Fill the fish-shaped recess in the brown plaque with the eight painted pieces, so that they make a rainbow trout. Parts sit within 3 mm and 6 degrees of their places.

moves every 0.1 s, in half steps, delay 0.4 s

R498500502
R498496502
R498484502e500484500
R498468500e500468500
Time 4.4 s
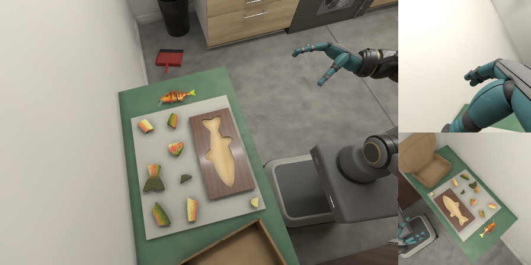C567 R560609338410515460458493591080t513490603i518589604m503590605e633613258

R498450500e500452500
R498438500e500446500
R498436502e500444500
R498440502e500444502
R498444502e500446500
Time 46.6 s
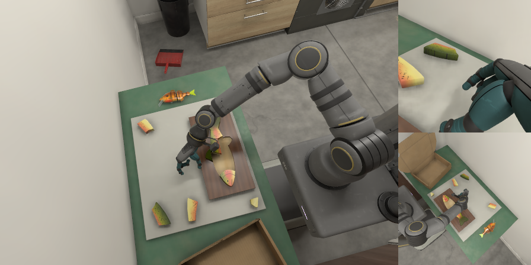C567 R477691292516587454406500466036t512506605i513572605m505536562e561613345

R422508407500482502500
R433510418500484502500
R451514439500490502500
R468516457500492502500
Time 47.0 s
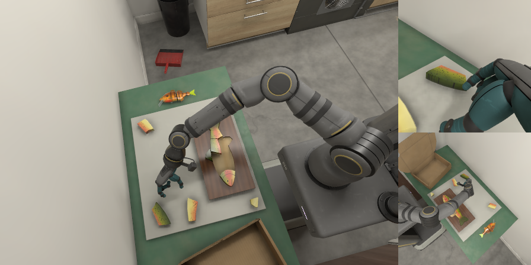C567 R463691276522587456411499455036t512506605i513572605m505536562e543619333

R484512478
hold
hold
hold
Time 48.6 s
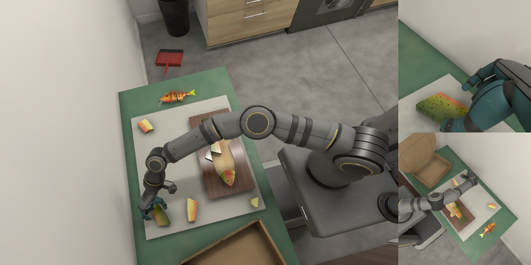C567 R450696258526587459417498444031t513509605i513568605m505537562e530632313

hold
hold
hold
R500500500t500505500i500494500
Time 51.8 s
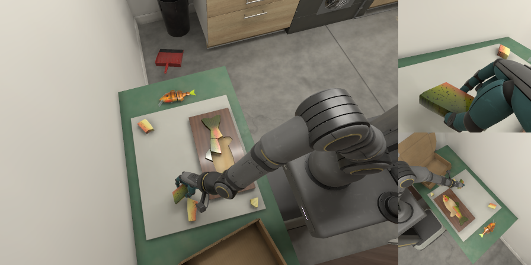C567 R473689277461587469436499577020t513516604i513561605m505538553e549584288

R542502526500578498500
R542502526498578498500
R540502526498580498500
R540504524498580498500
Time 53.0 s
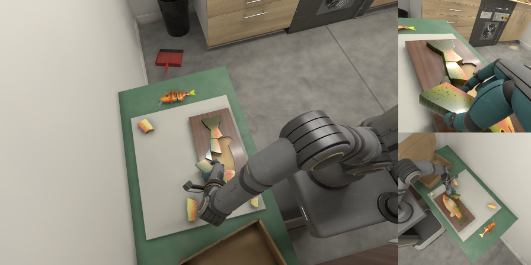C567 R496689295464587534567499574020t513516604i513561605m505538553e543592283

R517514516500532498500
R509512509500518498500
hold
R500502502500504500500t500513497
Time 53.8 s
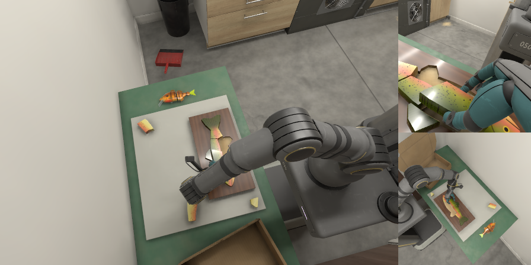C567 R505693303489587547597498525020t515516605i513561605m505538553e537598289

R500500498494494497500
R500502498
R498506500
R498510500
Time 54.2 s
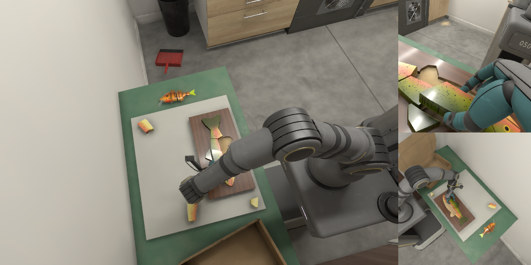C567 R505693303490587548597499524020t514516604i513561605m505538553e537598289

R498510500
R500508500
R500508500
R502510500
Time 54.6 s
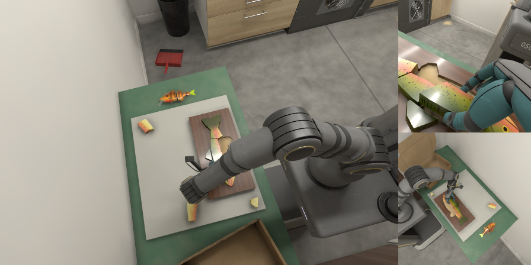C567 R505693302489589545596498526020t514516604i513561605m505538553e537598289

R502512502
R502514502
R500512502
R498510500
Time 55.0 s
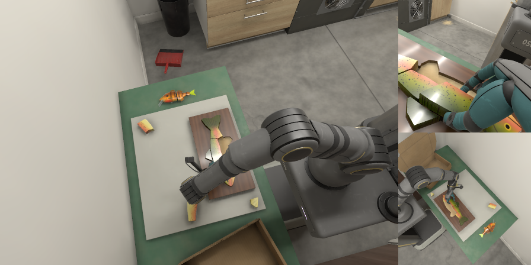C567 R505695302489589545596498526020t514516604i513561605m505538553e537599289

R498508500
R498508500
R498506500
hold
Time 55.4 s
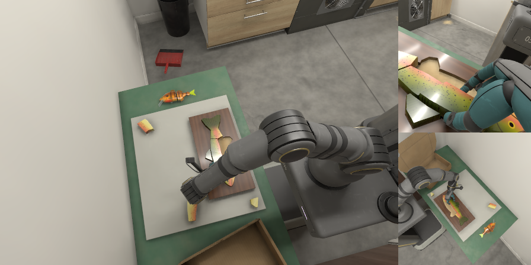C567 R505697302489589545596498526020t514516604i513561605m505538553e536600289

hold
R498500500
hold
hold
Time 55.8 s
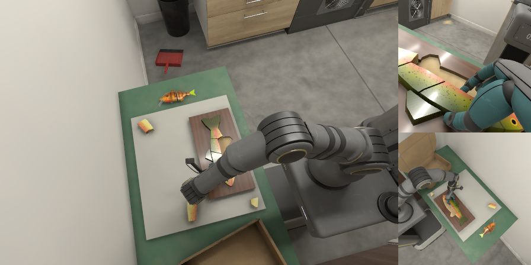C567 R505699302489589545596498526020t514516604i513561605m505538553e535602289

Rt500510498i501489498
Rt500503500i500496500
R500502502t500499500i500501500
Rt500498500i500501500
R500500502t500498500i500501500
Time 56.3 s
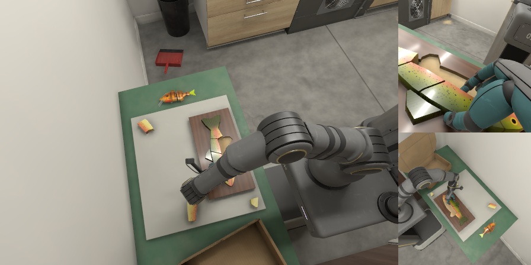C567 R505699302489589545596498526020t514517604i513561605m505538553e535602289

R498494500t500497500i500502500
R496480500500496500500t499494500i500505500m500500501
R494464495500488500500t499490500i500510500m500499505
R485462489498470500500m500500505
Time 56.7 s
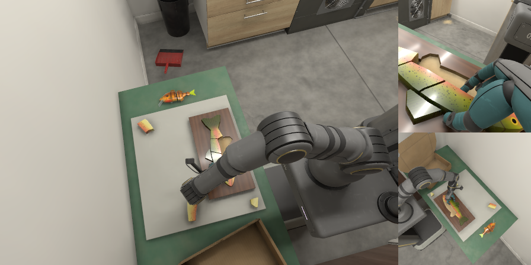C567 R505699302489589545596498526022t514516604i513563606m505538553e535602289

R476470480498450498500m500500505
R464478473496434498500m500500505
R460482470496424496500
R456484470496420498500
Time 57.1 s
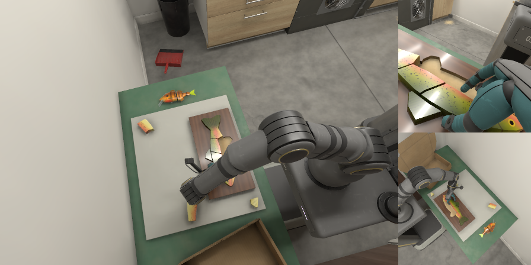C567 R504696302488589545596498529030t514510604i513568606m505537554e536600289

R456486470496420496500m500500502
R454488470498420498500m500500501
R454488470498420496500
R454490470498420496500
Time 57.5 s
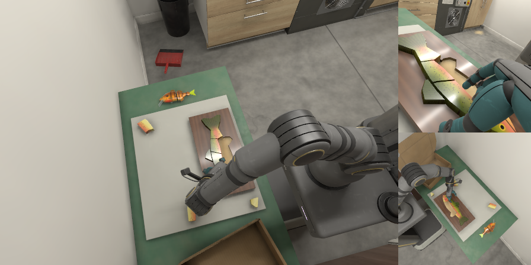C567 R499692298475590537581498559038t513505604i513574606m505537561e539595286

R454490472498420496500
R454490472498420496500
R454490472498420496500
R454490470500420496500
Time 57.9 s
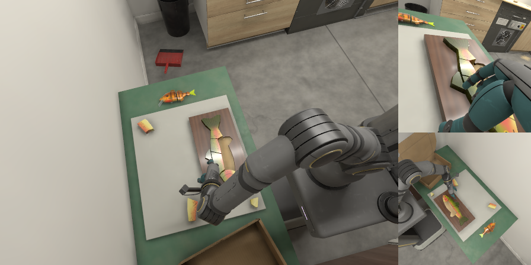C567 R490690292463591520544498590038t513504604i513574606m505537562e543591284

R452490470500420496500
R452492470500418496500
R450492471500420496500
R450494471502420496500
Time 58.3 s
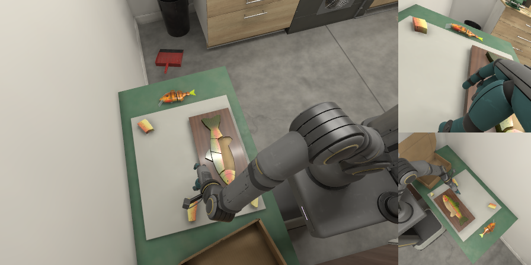C567 R483688286461592501497498600038t513504604i513574606m505537562e547587285

R450492471502420496500
R451492469502420498500
R451494469502420498500
R449494469502420498500
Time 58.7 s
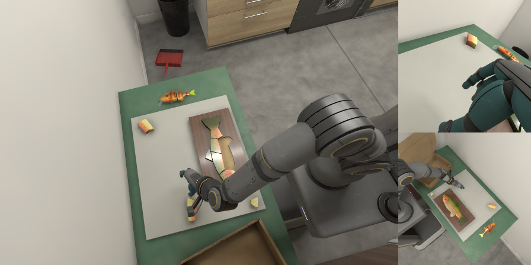C567 R475687280468593484451498587038t513504604i513574606m505537562e550584287

R448494471504420498500
R447494469504420498500
R447494469504420500500
R447496467502420500500
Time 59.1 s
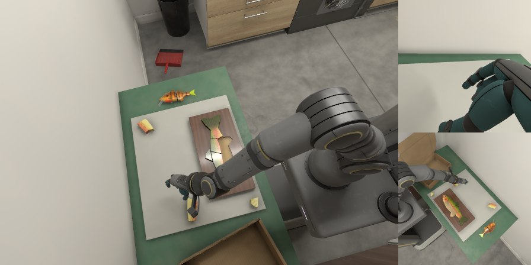C567 R467686274480594473416498555038t513504604i513574606m505537562e549585290

R447496467502420502500
R447498465502420502500
R449500465502422502500
R454502470502428502500
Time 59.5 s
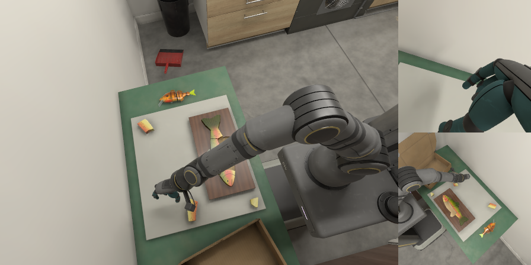C567 R459685268495595471400498509038t513504604i513574606m505537562e544590295

R462504473502438502500
R472508479502452502500
R479510484502466502500
R489508491500480502500
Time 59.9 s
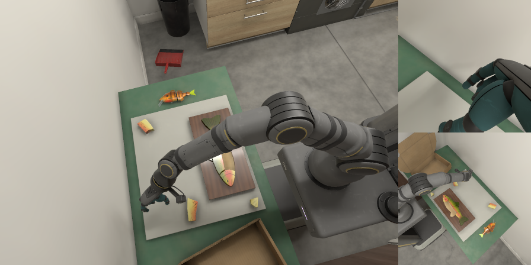C567 R450685262509596474408498462038t513504604i513574606m505537562e536601298

hold
hold
hold
hold
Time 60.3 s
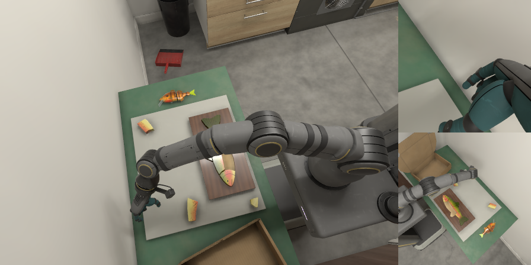C567 R445686258516597479425498434038t513504604i513574606m505537562e529616296

B500498500
B500490500
B499479500
B498468500
B498458500
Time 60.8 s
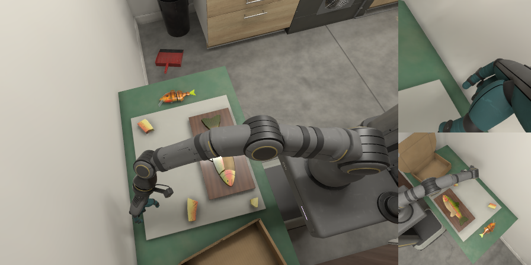C567 R444687257516597479427497432038t513504604i513574606m505537562e528619295

B497449500
B497441501
B497434501
B497430500
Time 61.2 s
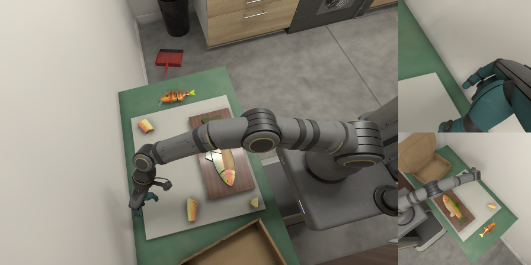C567 R443687264516597479427497432038t513504604i513574606m505537562e527619303

B496428500
B496428500
B496429501
B496432500
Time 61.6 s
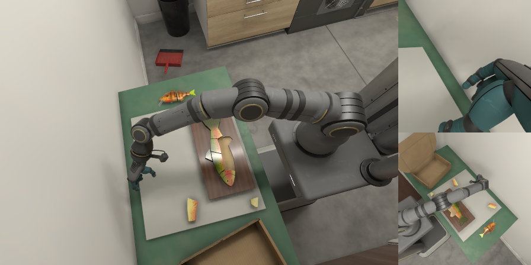C567 R440687283516597479427497432038t513504604i513574606m505537562e522619325

B497437500
B497444500
B498453501
B498462500
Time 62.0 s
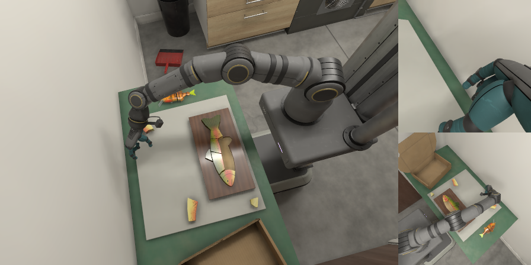C567 R433687315516597479427497432038t513504604i513574606m505537562e517619353

B499473500
B499484500
hold
hold
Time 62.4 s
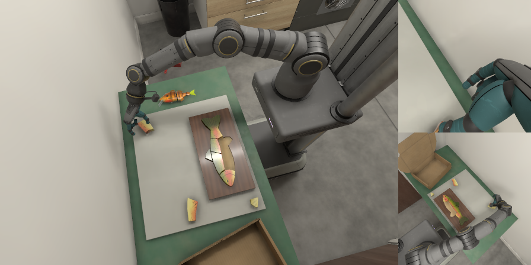C567 R429687338516596479427497431038t513504604i513574606m505537562e512619376

hold
hold
hold
hold
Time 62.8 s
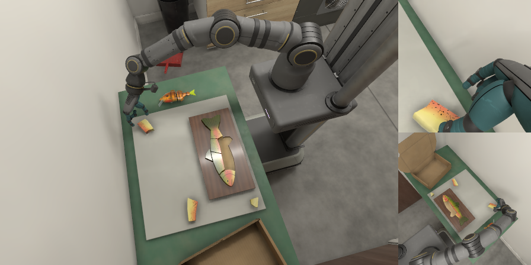C567 R427687346516596479427497431038t513504604i513574606m505537562e511619384

Rt500497500i500504500
Rt500492501i500509500
Rt500488500i500513499
Rt500488498i500511498
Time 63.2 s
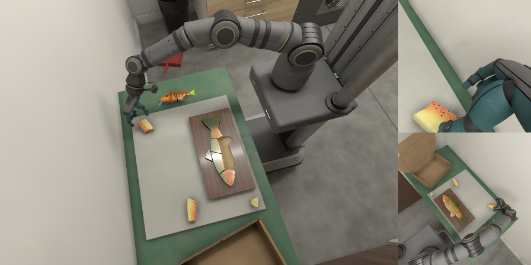C567 R427687345516597479427497431038t513504604i513574606m505537562e511619384

hold
hold
hold
hold
hold
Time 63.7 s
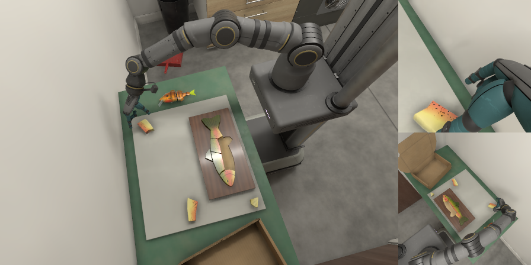C567 R427687345516597479427497431055t513494604i513587605m505537562e511619383

R502508500t500508501i500496501
R504518500t500512497i500491495
R506530501t500515492i500488491
R506534501t500508493i500491489
R506540501t500505494i500498494
R506544501500502500500t500502498i500501500
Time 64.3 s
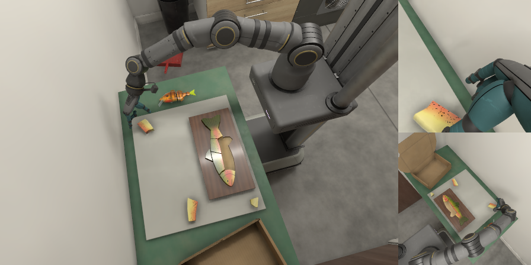C567 R427687345516597479427497431058t513491603i513585605m505537562e511619383

R504544500t500506498i500496500m500500499
R502542500t500501499i500499499m500499500
R500538502t500504500i500495499m500500499
R500534502t500506500i500494499m500500497
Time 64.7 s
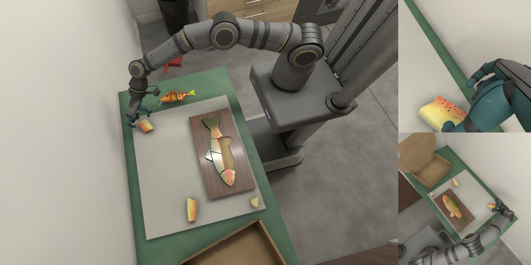C567 R428693345516597479427497431038t513504596i513573596m505537562e510621384

R500522502t500508500i501492499m500500497
Rt500506499m500500497
R500502500t500504499m500500497
Ri500498499
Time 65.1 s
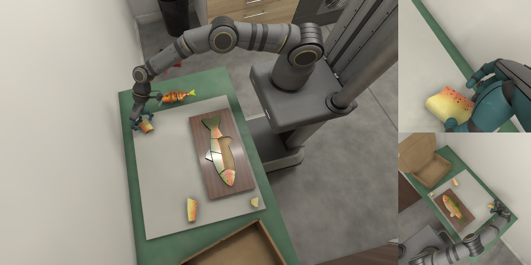C567 R429700345516597479427497432033t513508595i513571596m505536562e510625384

Rm500500497
Rt500501499
Ri500499499m500500498
R502500500m500500498
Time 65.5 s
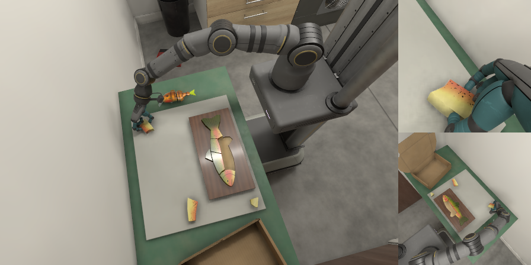C567 R429703345516597479427497432023t513514595i514564595m505537558e509627384

Rt500501500i500500499
Rt501506496i501495496m500501498
hold
Rt501508496i501492496
hold
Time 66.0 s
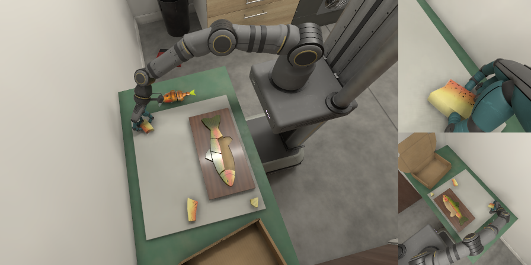C567 R429703345516597479427497432023t513514594i513564594m505537555e509627384

hold
hold
hold
R500488500
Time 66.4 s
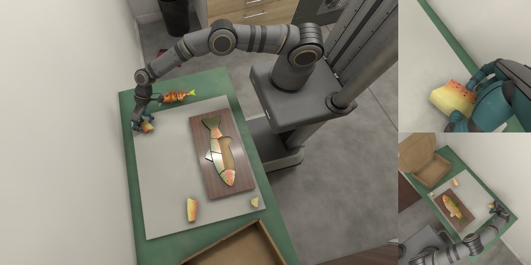C567 R429703345516597479427497432022t514516591i514563592m505538553e509627384

R504474498
R525460488500504500500
R551456475500510500500
R584458460500518500500
R607464448500522500500
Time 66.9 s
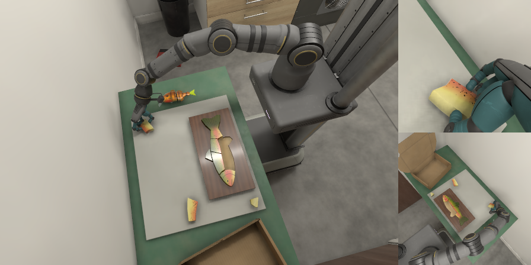C567 R429703345516597479427497432022t514516591i514563592m505538553e509627384

R626470441500526498500
R632478438500526498500
R636484436500526498500
R636488436500526498500
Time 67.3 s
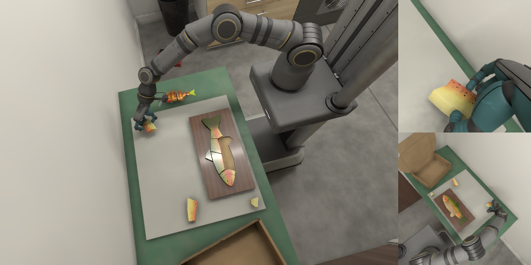C567 R436696342514597478423497436022t514516591i514563592m505538553e513613386

R636492436500526498500
R634494436500526498500
R634496436500528498500
R632498436500528498500e506488478
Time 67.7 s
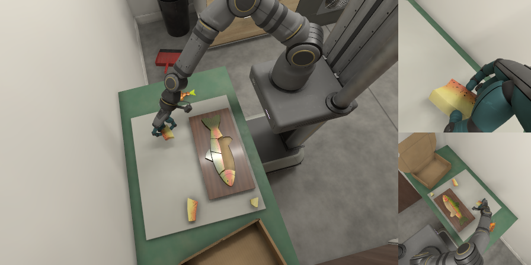C567 R457692331510597476414496449022t514516591i514563592m505538553e522596389

R632500436500528498500e496496461
R628504437500526500500
R618508445500524500500
R603512451500520500500
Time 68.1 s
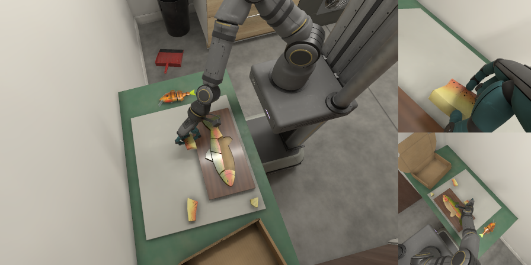C567 R480691320507597475407497464022t514516591i514563592m505538553e527591392

R576516465500516500500
R553518475500510500500
R527514486
hold
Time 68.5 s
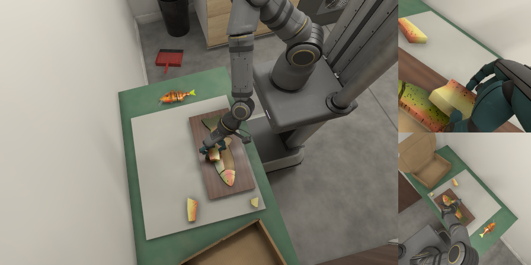C567 R503691309503596474402497479022t514516591i514563592m505538553e526591384

hold
hold
R500500502
R502504500499498506500
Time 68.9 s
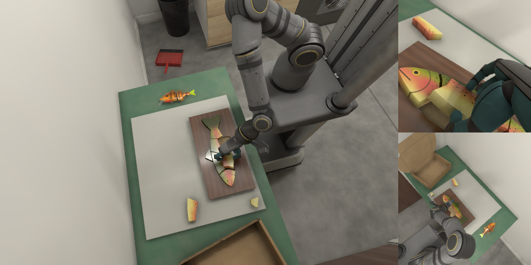C567 R513694304501596474401497487022t514516591i514563592m505538553e523594375

R506508501499498512500
R506510499499498512500
R504510500
R502510500
R500510502
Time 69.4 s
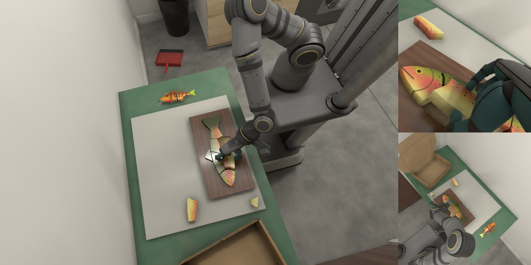C567 R514694304501596474401497487022t514516591i514563592m505538553e523594374

R498510500
R496512500
R496512500
R498512500
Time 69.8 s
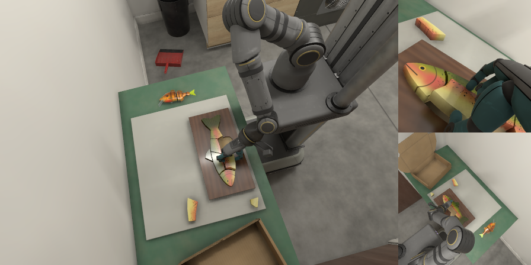C567 R515696303495596473401491486022t514516591i514563592m505538553e521597371

R500510502
R500508502
Rt499507498
R500502500
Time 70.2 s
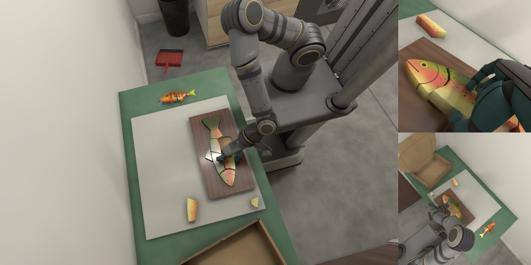C567 R515698303495596473401491486022t514516591i514563592m505538553e520598370

hold
hold
hold
R500500502t500505499i501495499
